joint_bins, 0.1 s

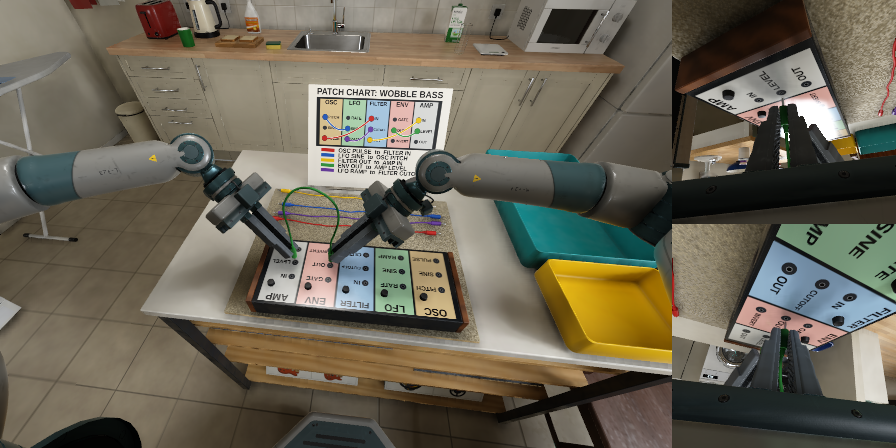R joints 83 35 -92 114 -70 50 -41, 472 41 100, -24 66 -71, -94 -34 0, 10. L joints 82 57 -90 115 -58 61 -64, 473 145 102, -24 -66 -71, 94 -34 -1, 11. Torso joints 689. Base. Head 6 47. Camera 135 9 563, 67 7 -74, 10 -100 0

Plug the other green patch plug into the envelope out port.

128 127 128 128 127 127 129 0 128 128 128 128 128 128 127 0 128 128 128 128 128 128
